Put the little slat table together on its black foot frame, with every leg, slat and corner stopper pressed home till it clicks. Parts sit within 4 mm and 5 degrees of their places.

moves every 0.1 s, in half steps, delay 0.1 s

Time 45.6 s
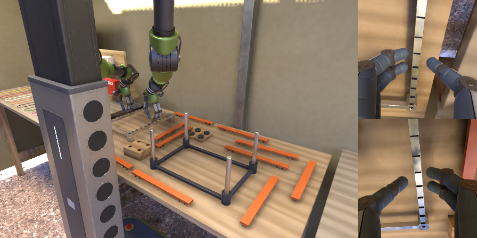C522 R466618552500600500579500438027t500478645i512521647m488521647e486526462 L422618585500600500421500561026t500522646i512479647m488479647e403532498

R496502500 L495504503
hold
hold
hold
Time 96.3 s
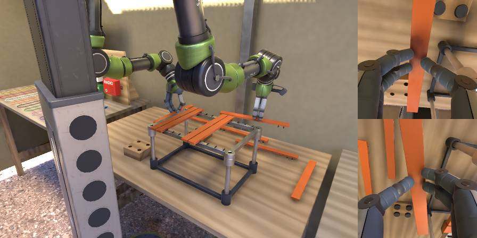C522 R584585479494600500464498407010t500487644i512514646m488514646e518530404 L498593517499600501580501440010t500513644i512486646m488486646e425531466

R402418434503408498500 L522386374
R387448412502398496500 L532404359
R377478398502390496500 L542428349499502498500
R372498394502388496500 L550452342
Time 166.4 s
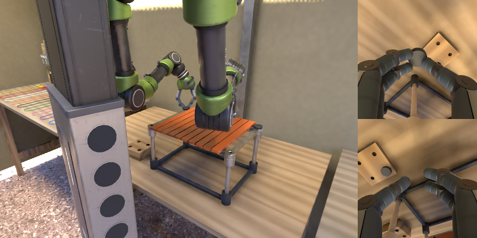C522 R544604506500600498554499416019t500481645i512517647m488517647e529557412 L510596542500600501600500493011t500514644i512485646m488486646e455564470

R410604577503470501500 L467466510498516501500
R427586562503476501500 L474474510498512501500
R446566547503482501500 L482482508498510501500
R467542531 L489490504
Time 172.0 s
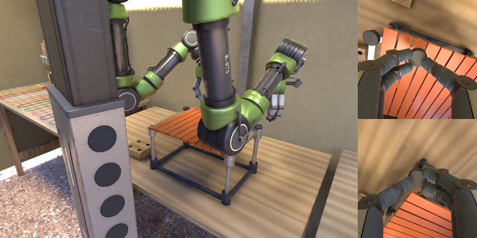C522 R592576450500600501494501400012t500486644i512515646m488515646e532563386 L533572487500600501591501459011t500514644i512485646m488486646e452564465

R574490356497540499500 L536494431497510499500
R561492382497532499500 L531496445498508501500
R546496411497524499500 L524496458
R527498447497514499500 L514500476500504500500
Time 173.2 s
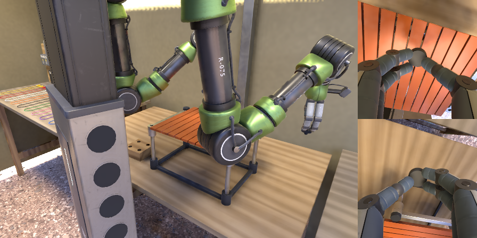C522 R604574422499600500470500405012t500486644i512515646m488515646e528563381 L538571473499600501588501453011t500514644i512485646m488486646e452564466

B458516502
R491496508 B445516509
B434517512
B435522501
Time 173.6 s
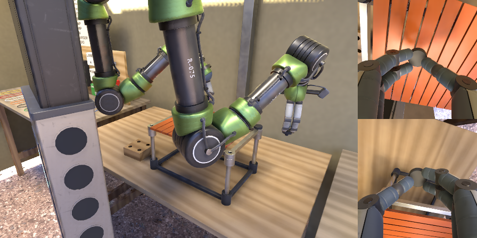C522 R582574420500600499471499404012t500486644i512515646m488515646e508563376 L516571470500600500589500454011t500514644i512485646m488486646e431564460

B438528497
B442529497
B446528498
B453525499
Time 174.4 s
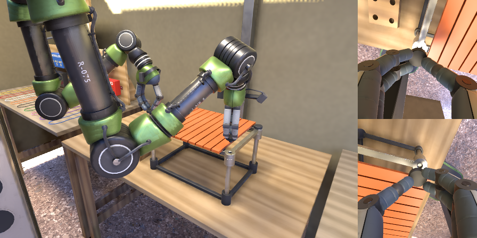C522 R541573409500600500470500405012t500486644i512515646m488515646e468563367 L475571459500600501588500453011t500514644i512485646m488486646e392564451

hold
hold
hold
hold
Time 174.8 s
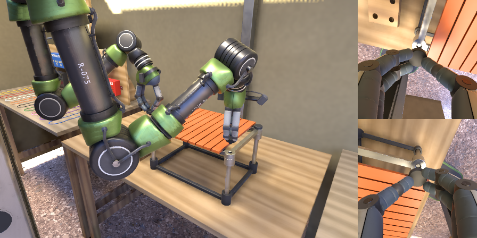C522 R543574408500600500470500405012t500486644i512515646m488515646e468563366 L477571459499600501588501453011t500514644i512485646m488486646e392564451

hold
hold
hold
hold
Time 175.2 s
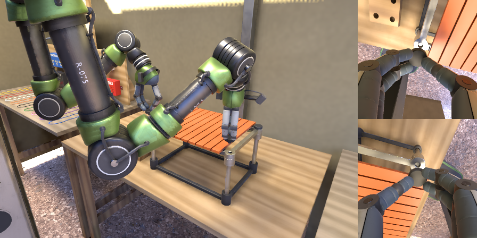C522 R542574408500600500470500405012t500486644i512515646m488515646e468563366 L476571459500600501588500453011t500514644i512485646m488486646e391564451

hold
hold
hold
R498504497 L499512498
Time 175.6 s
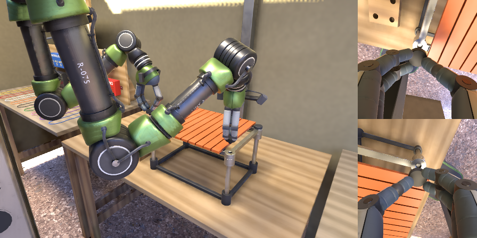C522 R542574408500600500470500405012t500486644i512515646m488515646e468563366 L476571459500600501588501453011t500514644i512485646m488486646e392564451

R500510496500502500500 L501526497
R500512496 L503532498
R500512496 L503526498499500498500
L501516497
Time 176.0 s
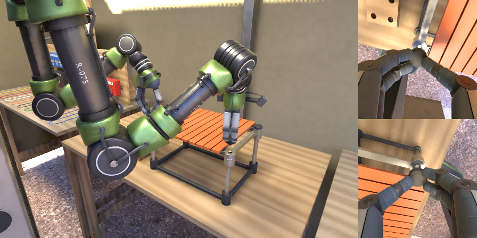C522 R542576408500600500469500405012t500486644i512515646m488515646e467564366 L477575459500600501588501453011t500514644i512485646m488486646e390564451

hold
hold
hold
hold
hold
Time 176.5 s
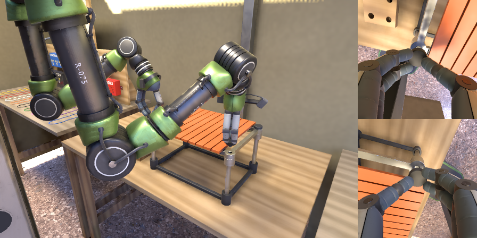C522 R542576408500600500469500405012t500486644i512515646m488515646e467564366 L477576458500600500588500453011t500514644i512485646m488486646e389564451

R497498499
R495496496 L496496498
R494494494 L496494498
hold
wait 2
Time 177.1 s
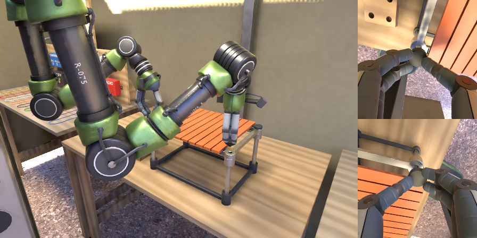C522 R542576407500600500469500405012t500486644i512515646m488515646e466564366 L477575458500600500588500453011t500514644i512485646m488486646e389564451

hold
R501504502
R502512503 L497502499
R503520505 L499518498
R502526503 L500534500
R501528502501500497500 L500542500
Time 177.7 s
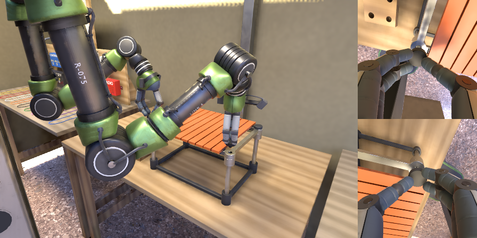C522 R542578407500600500469500405012t500486644i512515646m488515646e466564366 L477577458500600500588500453011t500514644i512485646m488486646e388564450

R500530500 L500540500
R497530499 L500534500500500500500
R497528499 L499528498
R497526499 L497528499
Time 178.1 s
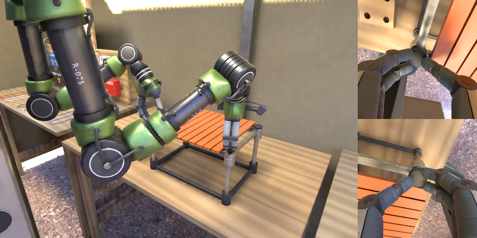C522 R543583408500600500469500405012t500486644i512515646m488515646e463564365 L477583458500600500588500453011t500514644i512485646m488486646e385564450

R500526500 L497526499
R500524500 L497526499
R500524500
L497524499
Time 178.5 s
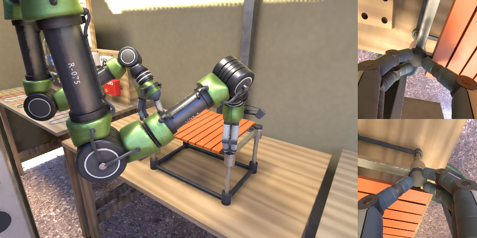C522 R543584408502600501469501405012t500486643i512515646m488515646e463564364 L477584458501600500588499453012t500514644i512485646m488486646e385564450

hold
hold
R500512500t500510497i500490497m500490497 L498512501t500490496i500509496m500509496
R500502500t500501500i500499499m500499499 L498502501t500499499i500501499m500500499
R500488500t500482503i500516501m500516501 L497488499t500517502i500484501m500483501
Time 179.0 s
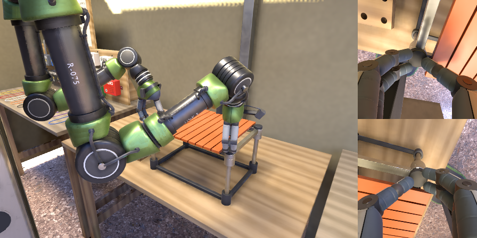C522 R543584408501600501469501405012t500486643i512515646m488516646e463564365 L477584458501600500588499453012t500514643i512485645m488486646e385564450

R499470498t500472503i500526501m500522502 L497470499t500528503i500477502m500471501
R493438488500500500500t500469503i500527501m500527501 L495438503t500532503i500473501m500473501
R485406474502500496500t500481500 L491408508t500523501
R471382450503500494500t500492499m500509499 L482382517t500509499
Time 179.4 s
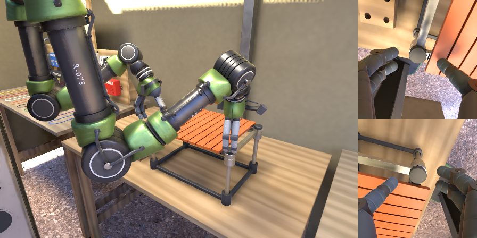C522 R542577407501600501469501405067t500457646i512541647m488541647e465564365 L477577459500600500588500453069t500545646i512459647m488459647e388564450

R464374433504500491500 L477374525t500501500
R463386436502500492500m500501500 L478386526i500499500
R469410446500500493500 L482410522t500499500
R478444466 L487444514m500499500
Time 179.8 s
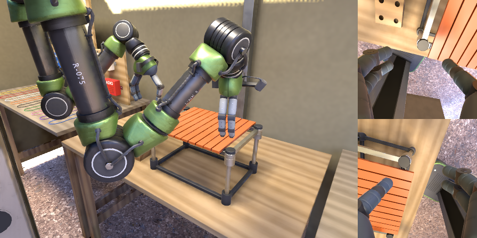C522 R537559397506600503469504405073t500454645i512544647m488544647e468563365 L474559462501600500588499453073t500546646i512456647m488456647e399564453

L492470507
R494488494500500500500
hold
hold
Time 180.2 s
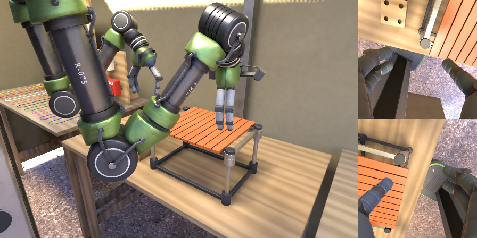C522 R536556395507600503469505405073t500454645i512544647m488544647e469563365 L474556463500600500588500453073t500546646i512456647m488456647e402563455

hold
hold
hold
hold
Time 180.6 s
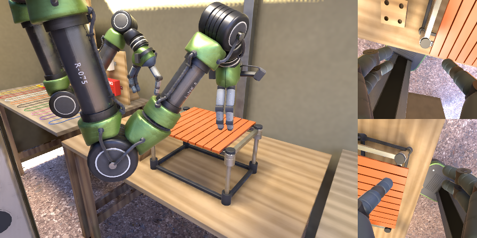C522 R536556395507600503469505405073t500454645i512544647m488544647e469563365 L474556463500600500588500453073t500546646i512456647m488456647e402563455

hold
hold
hold
hold
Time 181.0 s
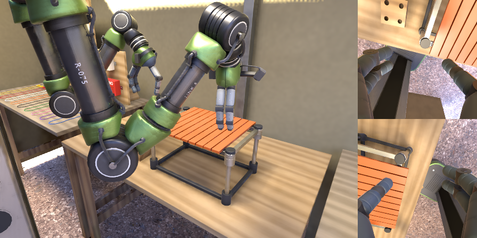C522 R536556395507600503469505405073t500454645i512544647m488544647e469563365 L474556463500600500588500453073t500546646i512456647m488456647e402563455

done
